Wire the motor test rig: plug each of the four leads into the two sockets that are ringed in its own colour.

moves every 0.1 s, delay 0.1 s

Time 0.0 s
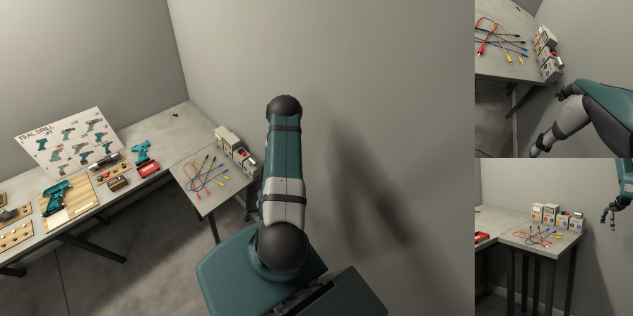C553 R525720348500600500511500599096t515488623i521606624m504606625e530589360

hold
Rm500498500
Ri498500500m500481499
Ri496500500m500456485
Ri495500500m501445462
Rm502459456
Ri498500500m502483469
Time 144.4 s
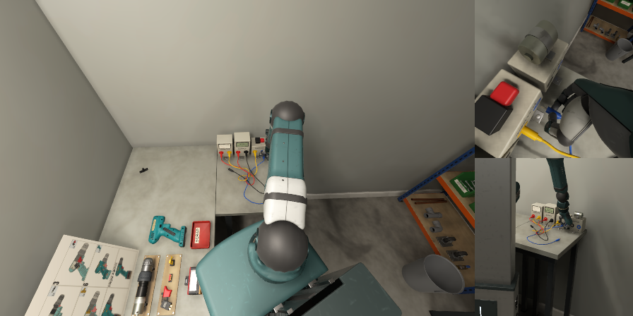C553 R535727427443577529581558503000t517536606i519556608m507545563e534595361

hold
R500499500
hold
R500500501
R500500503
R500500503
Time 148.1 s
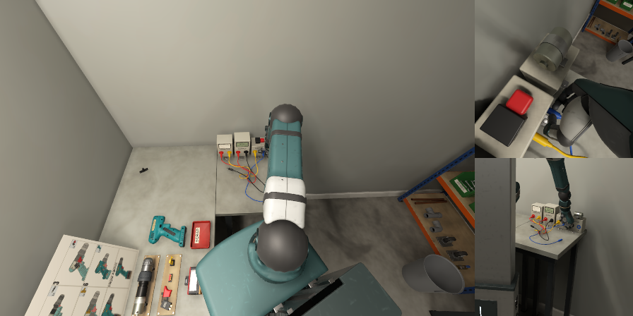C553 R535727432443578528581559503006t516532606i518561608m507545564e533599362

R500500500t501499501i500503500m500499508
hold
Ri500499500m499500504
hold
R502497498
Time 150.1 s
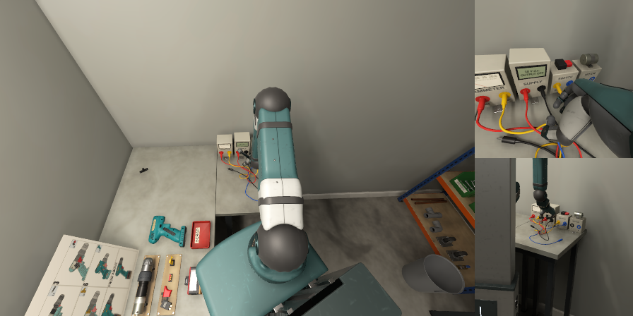C553 R509718410454587519558513580010t517529607i518565608m506543574e520582358

R473527488511483491500
R483521493507489494500
R492512497
hold
hold
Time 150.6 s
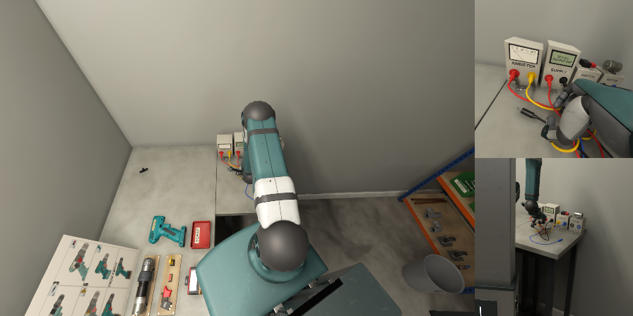C553 R500728405461589521540496592010t517529607i518565608m506543574e513596362

R498499500
R495494498500499500500
R490490496500498500500
R482491492500496500500
R474496489500494500500
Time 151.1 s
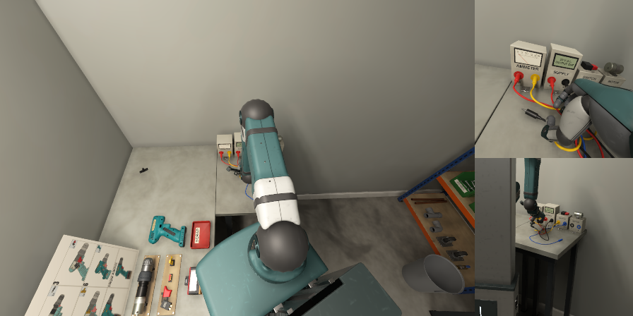C553 R497726404460589520538496593010t517529607i518565608m506543574e511594361

R470502487500493500500
R473507488500493500500
R481516493
R491521501500498500500
R499518510500500500500
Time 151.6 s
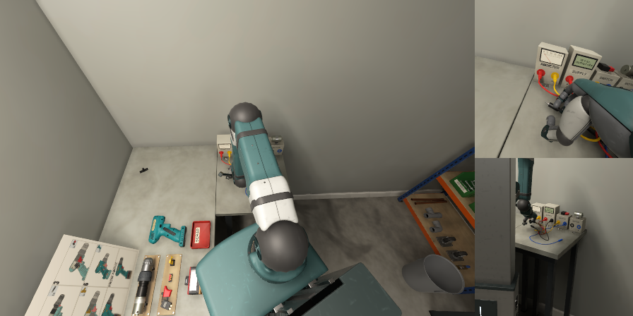C553 R485729399458589516528496596010t517529607i518565608m506543574e503596361

R504510517500502500500
R506504519
R506502518500502500500
R504504513
R503507508500501500500
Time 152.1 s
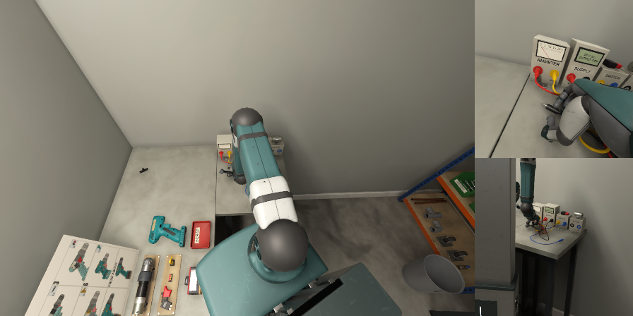C553 R487734407459589518531496595010t517529607i518565608m506543574e504602362

R502508503
R501509501
R500505501
hold
hold
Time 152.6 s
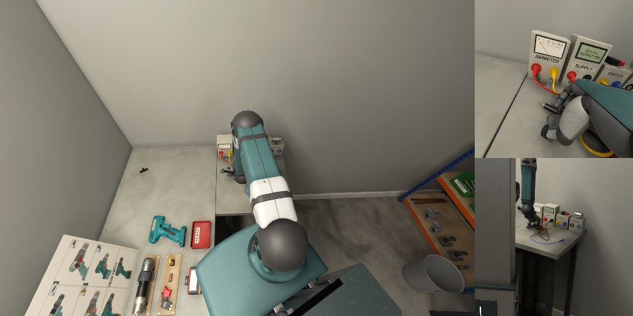C553 R487736409459589518531496595009t518529606i518565608m506543574e505605363

hold
hold
R498501501t499503500i500495500
R496501502
Rt500503501i501495500
R498501500500499499500t500503501i501495500
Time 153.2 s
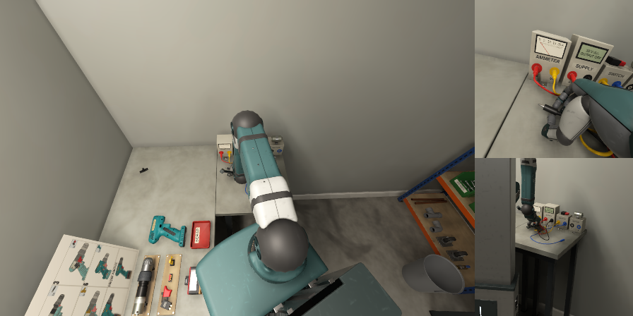C553 R487736409459589517531496595006t518531606i518561608m506543574e505605362

R499501498499496496500i501495500
R499501495499494494500t500502500i501495500
R500501488499497497500t499499500i500498499
R501501482501502503500t499501499i500496498m500500497
R500502482504509512500
